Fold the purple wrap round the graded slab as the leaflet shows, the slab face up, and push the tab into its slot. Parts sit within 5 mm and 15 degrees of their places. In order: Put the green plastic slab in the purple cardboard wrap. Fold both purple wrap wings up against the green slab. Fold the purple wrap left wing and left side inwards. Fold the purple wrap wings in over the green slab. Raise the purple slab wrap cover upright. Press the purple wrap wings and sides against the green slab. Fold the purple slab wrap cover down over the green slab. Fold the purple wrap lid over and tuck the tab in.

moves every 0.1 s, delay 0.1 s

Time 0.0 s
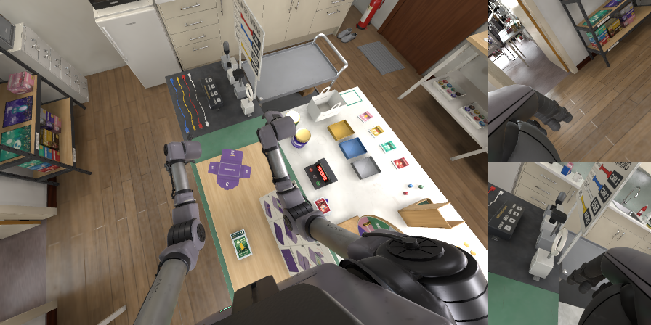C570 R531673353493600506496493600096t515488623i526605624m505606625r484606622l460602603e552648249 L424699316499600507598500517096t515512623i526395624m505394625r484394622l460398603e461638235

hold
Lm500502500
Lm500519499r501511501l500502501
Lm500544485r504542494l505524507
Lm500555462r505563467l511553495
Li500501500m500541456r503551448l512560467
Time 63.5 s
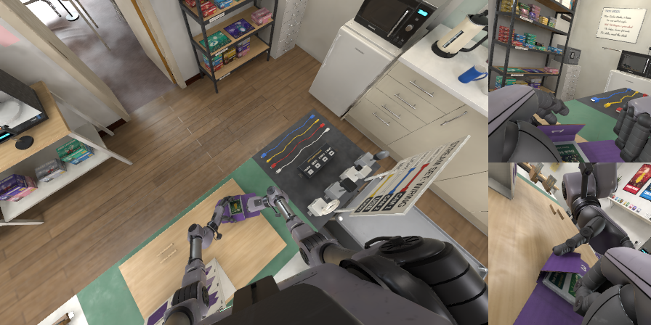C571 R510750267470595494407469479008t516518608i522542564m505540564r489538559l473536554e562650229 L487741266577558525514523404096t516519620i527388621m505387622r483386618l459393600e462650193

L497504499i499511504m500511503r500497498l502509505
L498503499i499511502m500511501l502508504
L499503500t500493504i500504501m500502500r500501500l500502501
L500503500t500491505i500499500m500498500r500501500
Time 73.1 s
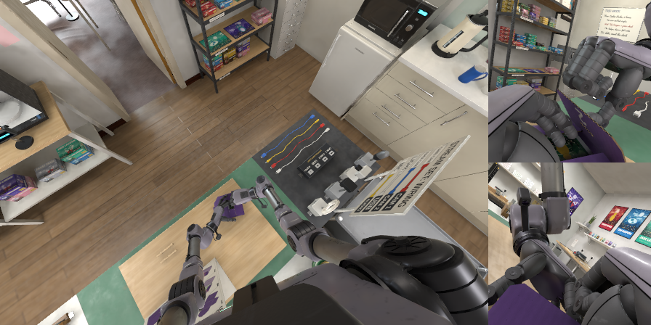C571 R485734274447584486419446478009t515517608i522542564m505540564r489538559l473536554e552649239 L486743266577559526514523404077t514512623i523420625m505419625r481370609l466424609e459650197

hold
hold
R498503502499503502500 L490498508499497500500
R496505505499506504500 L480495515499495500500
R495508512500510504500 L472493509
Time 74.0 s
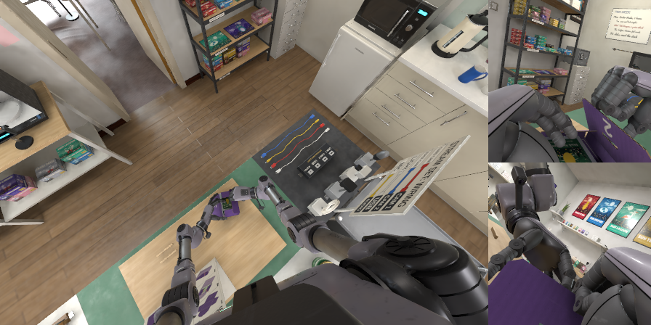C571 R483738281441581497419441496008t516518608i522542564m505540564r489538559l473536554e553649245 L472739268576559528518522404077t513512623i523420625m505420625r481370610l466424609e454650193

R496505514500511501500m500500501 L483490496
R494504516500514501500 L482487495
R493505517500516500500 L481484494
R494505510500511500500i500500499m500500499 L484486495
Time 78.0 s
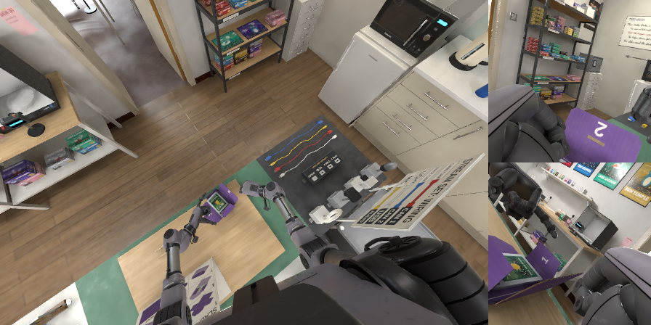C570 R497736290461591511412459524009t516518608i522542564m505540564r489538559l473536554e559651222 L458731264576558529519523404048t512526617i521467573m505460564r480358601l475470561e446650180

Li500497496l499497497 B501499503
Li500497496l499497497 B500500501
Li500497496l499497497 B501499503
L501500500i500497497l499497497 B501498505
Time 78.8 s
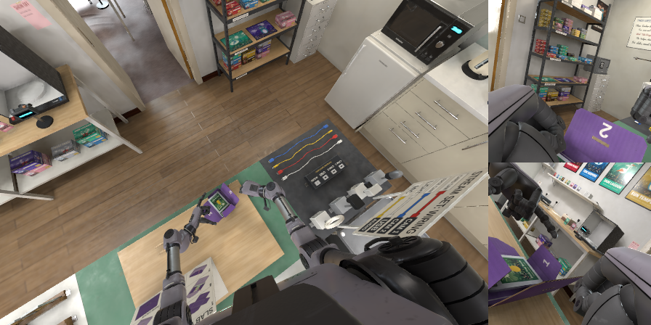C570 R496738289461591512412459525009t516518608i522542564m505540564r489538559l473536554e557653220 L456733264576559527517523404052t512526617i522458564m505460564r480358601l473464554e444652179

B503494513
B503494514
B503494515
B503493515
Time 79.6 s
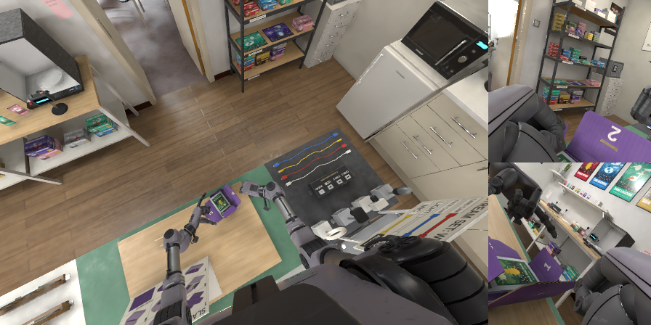C571 R499737288461591511412459524009t516518608i522542564m505540564r489538559l473536554e562651221 L460732262576559529519523404052t512526617i522458564m505460564r480358601l473464554e450650177

B504492517
B504493518
B503493517
B503493516
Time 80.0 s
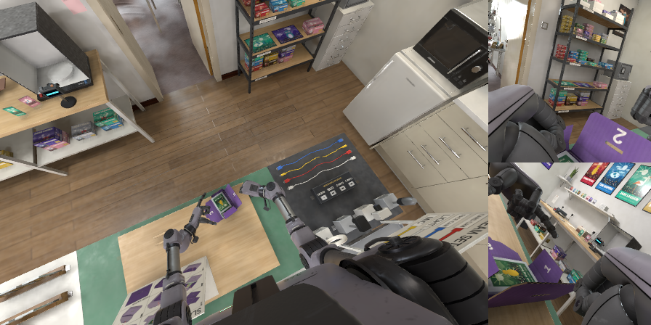C571 R499736288461591511412459523009t516518608i522542564m505540564r489538559l473536554e562651221 L460732262576558529519523404052t512526617i522458564m505460564r480358601l473464554e450650177

B503493515
B504493515
B503494514
B503494513
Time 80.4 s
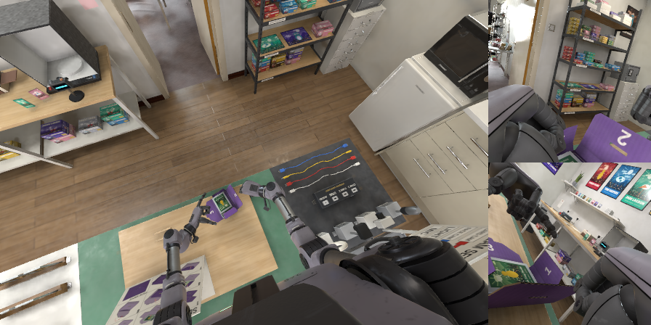C570 R495736293461591511412459524009t516518608i522542564m505540564r489538559l473536554e557651225 L456731267576558528518523404052t512526617i522458564m505460564r480358601l473464554e445650182

B502495512
B502496510
B502496509
B502496508
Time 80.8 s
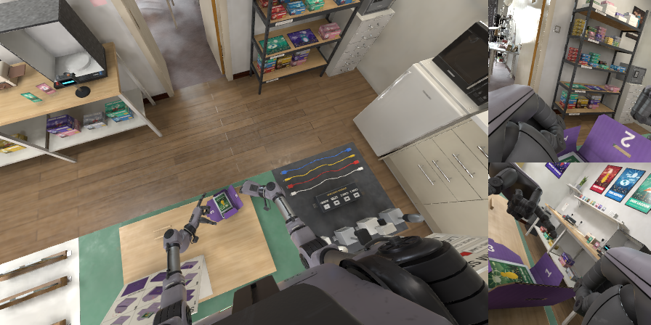C571 R494741290461591511412459524009t516518608i522542564m505540564r489538559l473536554e556655223 L455736264576559529519523404052t512526617i522458564m505460564r480358601l473464554e445654180

B501497506
B501499504
hold
B500500501
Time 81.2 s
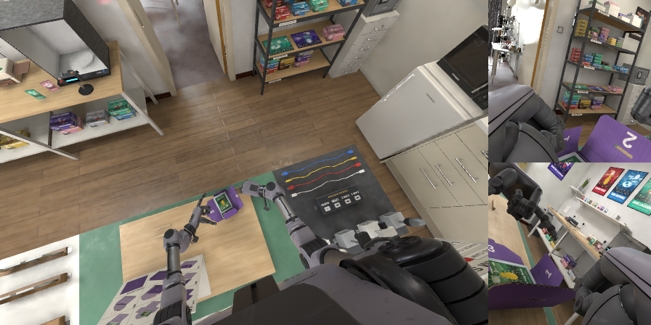C571 R494741290461591511412459524009t516518608i522542564m505540564r489538559l473536554e556655223 L455736264576559529518523404052t512526617i522458564m505460564r480358601l473464554e445654180

hold
B500499501
hold
B501499502
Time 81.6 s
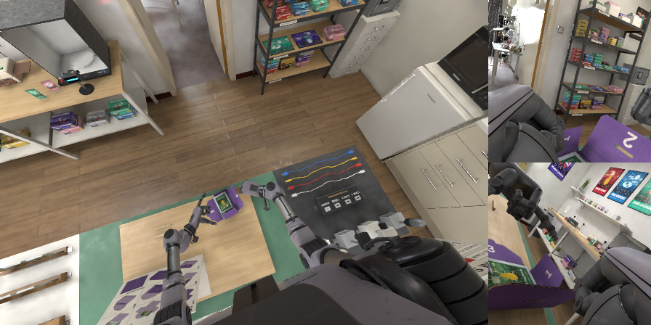C571 R494740290461591511412459524009t516518608i522542564m505540564r489538559l473536554e557655223 L455736265576559529518523404052t512526617i522458564m505460564r480358601l473464554e445654180

B501499503
B501498504
B501498504
B501498504
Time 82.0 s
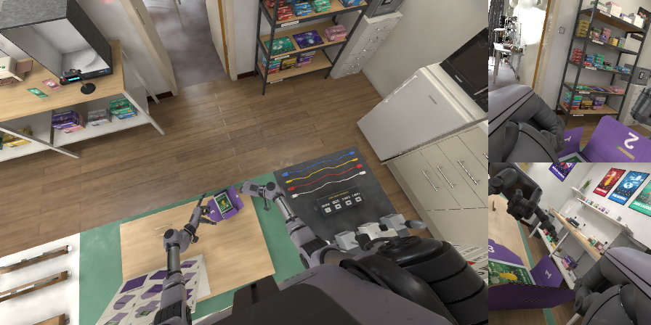C571 R494741290461591511412459524009t516518608i522542564m505540564r489538559l473536554e557655223 L455736265576559529519523404052t512526617i522458564m505460564r480358601l473464554e445654180

B501498505
B501498505
B501497506
B501497506
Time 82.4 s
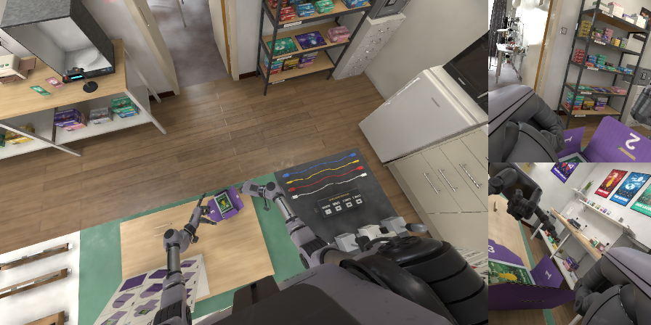C571 R494740290461591511412459524009t516518608i522542564m505540564r489538559l473536554e556655223 L455736265576559529519523404052t512526617i522458564m505460564r480358601l473464554e445654180

B501497507
B502497507
B502497508
B502496508
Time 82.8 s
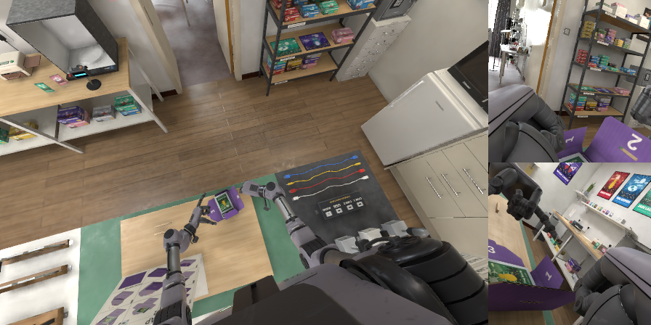C571 R494741290461591511412459524009t516518608i522542564m505540564r489538559l473536554e556655223 L455736265576559529519523404052t512526617i522458564m505460564r480358601l473464554e445654180

B501496508
B502496508
B502497508
B502497508
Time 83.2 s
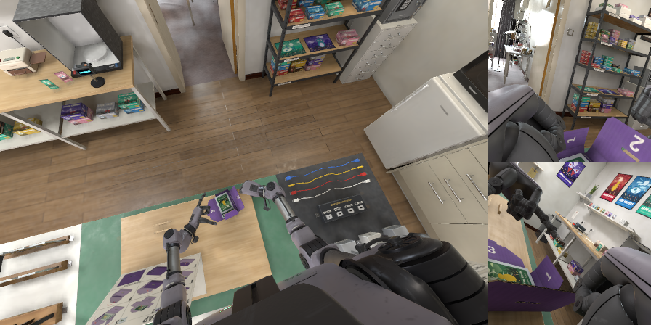C571 R499735284461591511412459524009t516518608i522542564m505540564r489538559l473536554e561650217 L460730258576559529519523404052t512526617i522458564m505460564r480358601l473464554e450649173

B502496509
B502496509
B502496509
B502496509
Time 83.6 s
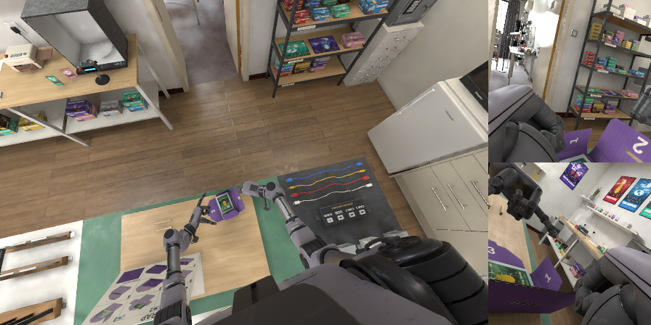C571 R499735284461591511412459524009t516518608i522542564m505540564r489538559l473536554e561650217 L460730258576558529519523404052t512526617i522458564m505460564r480358601l473464554e450649173

B502496509
B501496508
B501496508
B502497508
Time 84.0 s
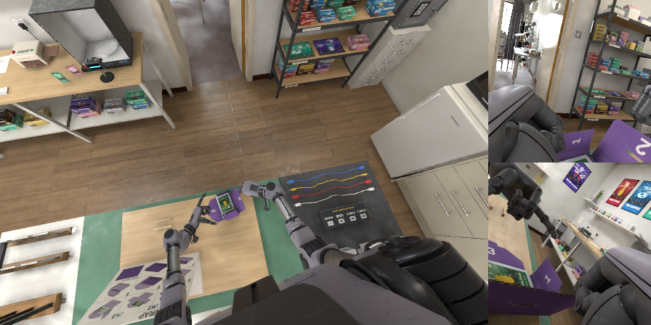C570 R497738291461591511412459523009t516518608i522542564m505540564r489538559l473536554e560652225 L458733266576559529519523405052t512526617i522458564m505460564r480358601l473464554e448651181

B502497509
B502496508
B502496508
B502497507
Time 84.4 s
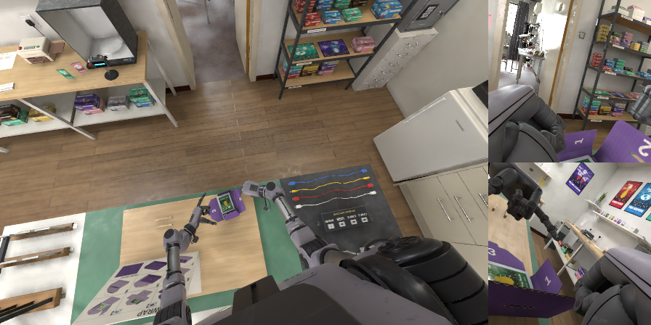C570 R497738292461591511412459523009t516518608i522542564m505540564r489538559l473536554e560652225 L458733266576559529519523405052t512526616i522458564m505460564r480358601l473464554e448651181

B501497507
B501497507
B501497506
B501498506
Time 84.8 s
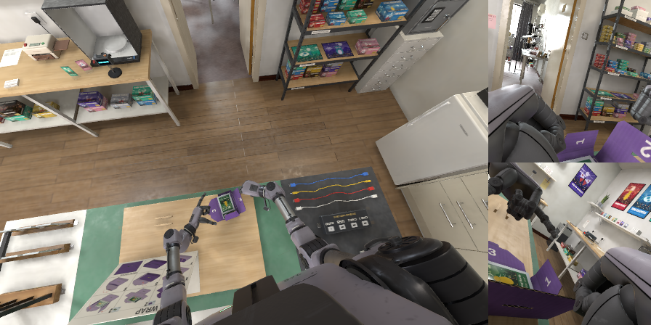C570 R497738291461591511412459523009t516518608i522542564m505540564r489538559l473536554e560652225 L458733266576558529519523405052t512526616i522458564m505460564r480358601l473464554e448651181

B501498505
B501498505
B501498504
B501498504
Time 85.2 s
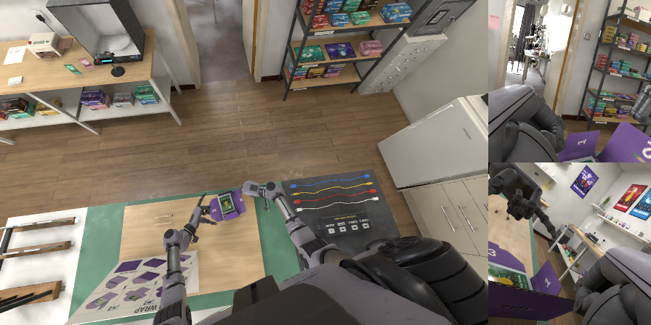C571 R496738288461591511412459524009t516518608i522542564m505540564r489538559l473536554e559652221 L457733262576558528518523404052t512526616i522458564m505460564r480358601l473464554e447651177

B501498503
B501499503
hold
B500499501
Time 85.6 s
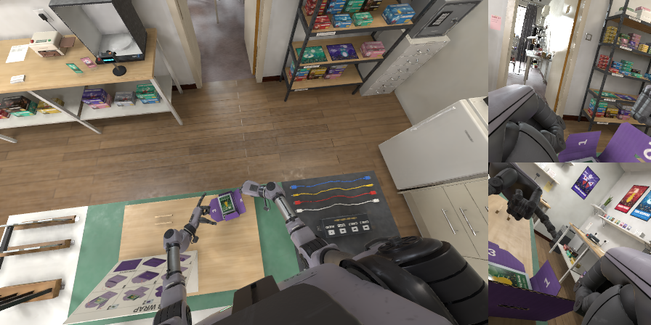C571 R496738288461591511412459524009t516518608i522542564m505540564r489538559l473536554e559652221 L457733262576558528518523404052t512526616i522458564m505460564r480358601l473464554e447651177

hold
B501499503
B503494515
B507486532
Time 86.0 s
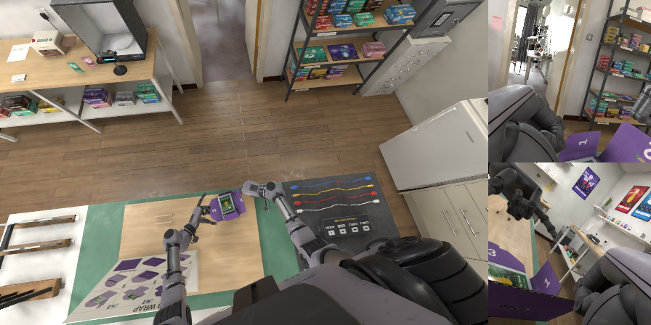C571 R496738288461591511412459524009t516518608i522542564m505540564r489538559l473536554e559652221 L457733262576559529519523404052t512526616i522458564m505460564r480358601l473464554e447651177

B510480544
B511479547
B509484538
B505492520
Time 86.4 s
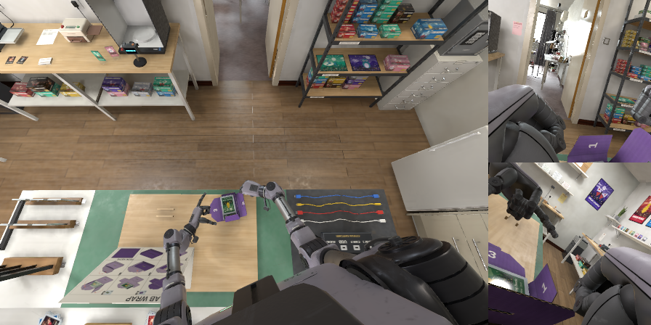C570 R494739290461591511412459523009t516518608i522542564m505540564r489538559l473536554e557654222 L456734264576558530520523405052t512526616i522458564m505460564r480358601l473464554e446653179

hold
hold
hold
hold
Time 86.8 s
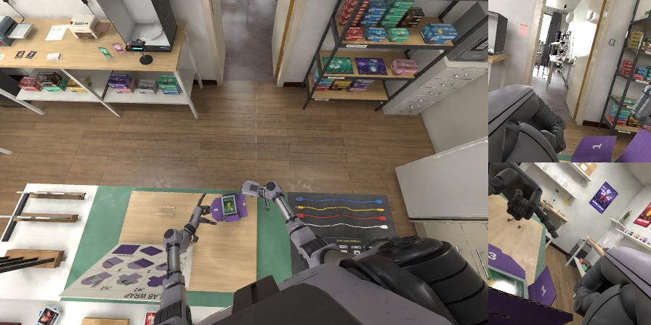C570 R495739289461591511412459524009t516518608i522542564m505540564r489538559l473536554e557654222 L456734264576559529518523404052t512526616i522458564m505460564r480358601l473464554e446653179

hold
L505502501499504500500
L511504502498508500500
L520506505497506500500
L527509505496503500500
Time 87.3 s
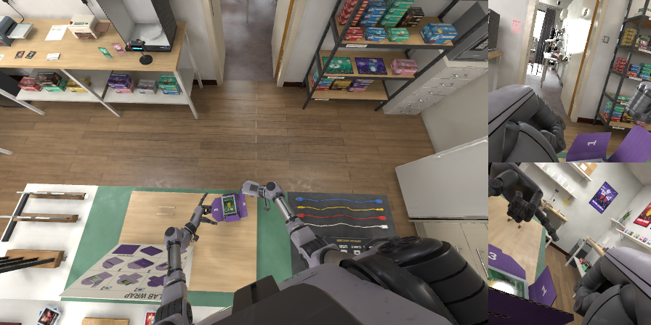C570 R495739289461591511412459524009t516518608i522542564m505540564r489538559l473536554e557654222 L458735264577559523513521403052t512526616i522458564m505460564r480358601l473464554e446653182

L531511505497501500500
L529510506498500500500
L523510504498500500500
L518509503
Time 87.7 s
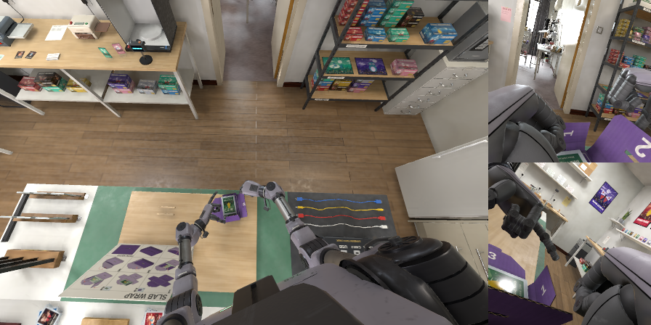C570 R495739289461591511412459524009t516518608i522542564m505540564r489538559l473536554e557654222 L471739266578559519511517402052t512526616i522458564m505460564r480358601l473464554e453654186

L511506503499500500500
L506504502
L503503500
hold
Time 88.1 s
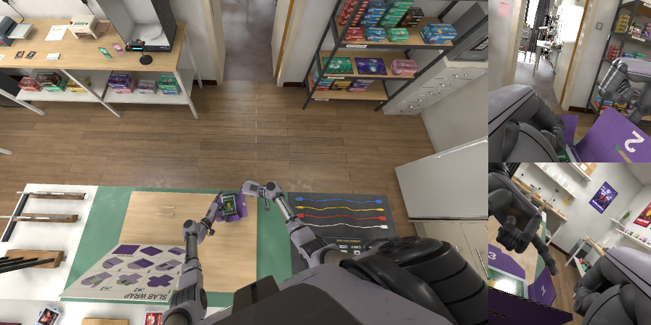C570 R495739289461591511412459524009t516518608i522542564m505540564r489538559l473536554e557654222 L476742267578560518511516402052t512526616i522458564m505460564r480358601l473464554e456654190

hold
Lt500502499r501506505
Lt501493503r502516513
Lt502482508r502516512
Lt502480507r502517511
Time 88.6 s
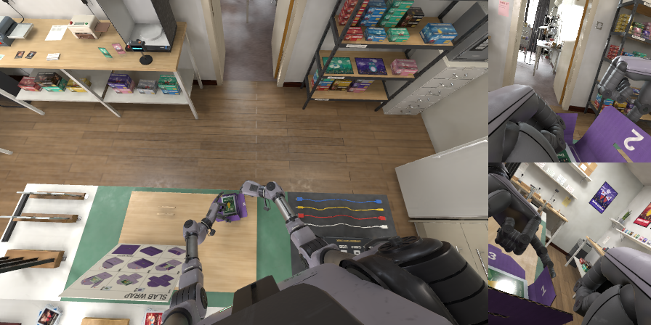C570 R495739289461591511412459524009t516518608i522542564m505540564r489538559l473536554e557654222 L477743267578560518511516402052t512526617i522458564m505460564r481365607l473464554e456654190

Lt502483504r502518509
Lt501489502r502518508
Lt500497500r502515505
Lt500497500r501510502
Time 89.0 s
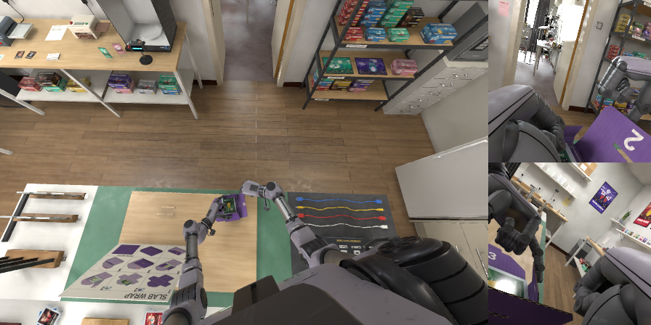C570 R495739289461591511412459524009t516518608i522542564m505540564r489538559l473536554e557654222 L477743267578560518511516402030t515504624i522458564m505460564r483388620l473464554e456654190

Lr501508501
Lr501507500
Lr501507500
Lr500505499
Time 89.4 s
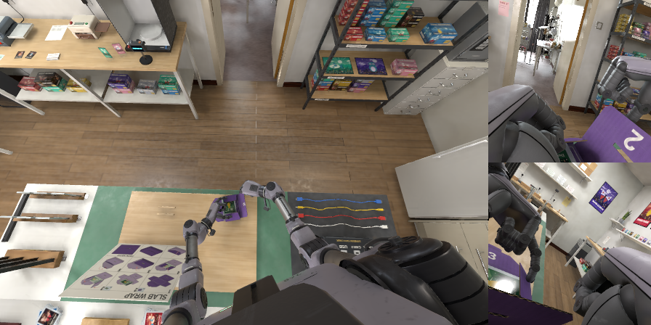C570 R495739289461591511412459524009t516518608i522542564m505540564r489538559l473536554e557654222 L477743267578560518511516402027t515501624i522458564m505460564r484399622l473464554e456654190

Lr500505499
Lr500502499
Lr500499500
Lr500495500
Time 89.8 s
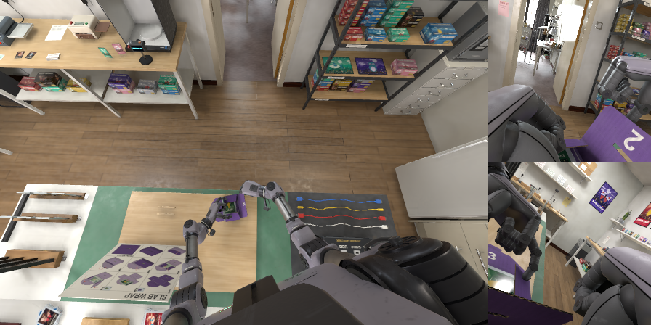C570 R495739289461591511412459524009t516518608i522542564m505540564r489538559l473536554e557654222 L477743267578560518511516402027t515501624i522458564m505460564r485405621l473464554e456654190

R499500500
R497500500 L500503500502500500500r500498501
R495500499 L499505499503500500500
R494500499500499501500 L497506499504500500500r500501501
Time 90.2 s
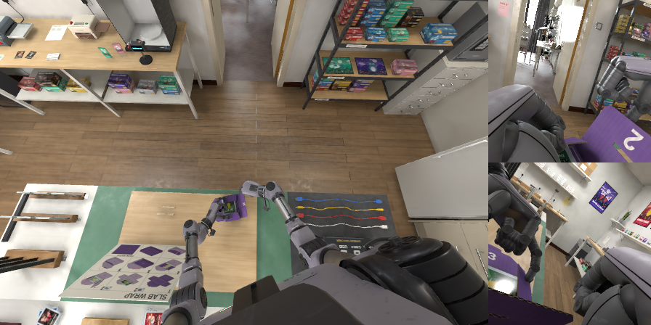C570 R494739289461591511412459524009t516518608i522542564m505540564r489538559l473536554e557654222 L477743267578559519511517402027t515501624i522458564m505460564r484400621l473464554e455654191

R495500499 L497506499504500501500r500502500
R495500500 L498505500503500501500t500499500r500503500
R495500500 Lt500497500
L499501500t500496500r500501499
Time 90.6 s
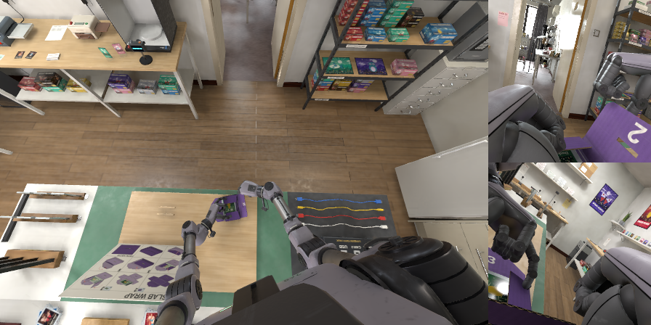C570 R492739289460591511412458523009t516518608i522542564m505540564r489538559l473536554e555654223 L476745267578559522511522403026t515500624i522458564m505460564r485402622l473464554e451654196

L500501500t500497500r500499499
Lt500502500r500497499
L500500500r500496500
Lt500501500r500499501
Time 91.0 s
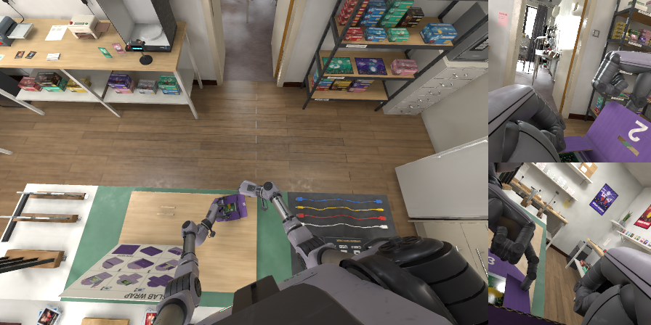C570 R491739289460591511412458523009t516518608i522542564m505540564r489538559l473536554e555654223 L476746267578559522510522403023t516497624i522458564m505460564r485402621l473464554e451654197

Lt500498500r501507501
Lt500497500r501511501
Lt501493500
Lt500495500
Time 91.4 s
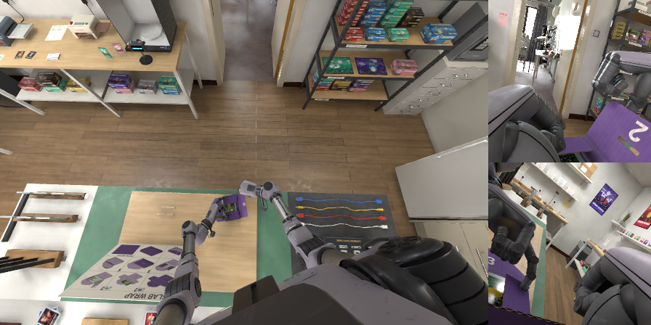C570 R491739289460591511412458523009t516518608i522542564m505540564r489538559l473536554e555654223 L476746267578559522511522403023t516497624i522458564m505460564r485406622l473464554e451654197

Lt500497500r500502500
Lt500499500
hold
hold
hold
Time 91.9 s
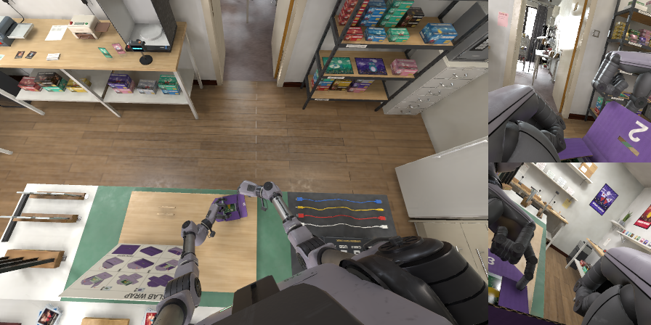C570 R491739289460591511412458523009t516518608i522542564m505540564r489538559l473536554e555654223 L476746267578559522510522403018t516492624i522458564m505460564r485410622l473464554e451654197

hold
Lr499492500
Lr499488499
Lr499485498
Lr499486497
